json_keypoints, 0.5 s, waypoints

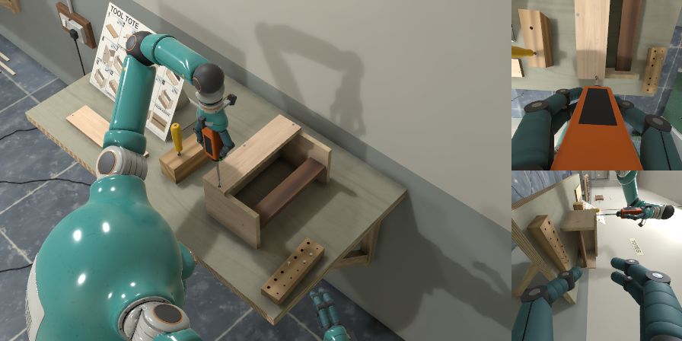R 449 -195 156, -3 100 2, -1 -2 100, 41, tips 0 -30 145, 12 28 147, -12 28 147. L 316 220 322, 0 0 -100, 50 -87 0, 35, tips 0 26 145, 12 -26 146, -12 -26 146. Base. Camera 105 -963 1605, 17 63 -76, 96 -29 -3
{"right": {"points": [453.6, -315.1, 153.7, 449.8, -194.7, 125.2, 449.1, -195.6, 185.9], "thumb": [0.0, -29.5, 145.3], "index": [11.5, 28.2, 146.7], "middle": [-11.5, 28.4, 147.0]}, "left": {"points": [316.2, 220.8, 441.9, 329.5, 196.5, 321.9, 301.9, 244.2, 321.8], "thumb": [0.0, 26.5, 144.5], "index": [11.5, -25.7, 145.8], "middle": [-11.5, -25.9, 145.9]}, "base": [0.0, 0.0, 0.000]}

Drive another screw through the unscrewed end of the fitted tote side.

{"right": {"points": [453.4, -315.2, 153.7, 449.7, -194.8, 125.2, 449.0, -195.7, 186.0], "thumb": [0.0, -29.7, 146.1], "index": [11.5, 28.3, 146.7], "middle": [-11.5, 28.5, 147.0]}, "left": {"points": [315.5, 220.4, 437.0, 324.8, 202.6, 317.0, 304.9, 237.1, 317.0], "thumb": [0.0, -9.8, 127.3], "index": [11.5, 2.6, 135.5], "middle": [-11.5, 4.1, 133.9]}, "base": [0.1, 0.0, 0.000]}
